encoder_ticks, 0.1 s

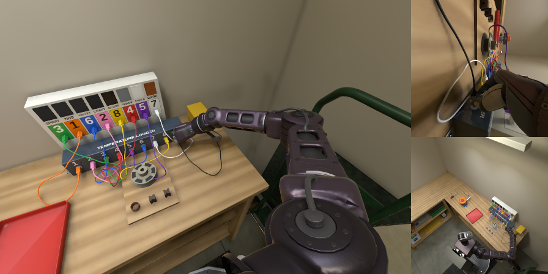R joints 59 62 -79 85 126 -28 -120, 573 -253 42, 72 2 -69, -3 100 0, 0, tips 19 33 103, 13 52 106, 5 38 52, -8 36 47, -18 35 43. Torso joints 674. Base. Head -37 46. Camera 115 -52 551, 55 -42 -72, -60 -80 0
2724,2756,1152,3011,3483,1731,684,0,19,33,103,13,52,106,5,38,52,-8,36,47,-18,35,43,674,0,0,2048,1628,2571

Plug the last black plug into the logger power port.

2724,2757,1152,3011,3483,1730,683,0,15,51,96,17,27,96,5,38,52,-9,36,47,-18,35,43,674,0,0,2048,1628,2571
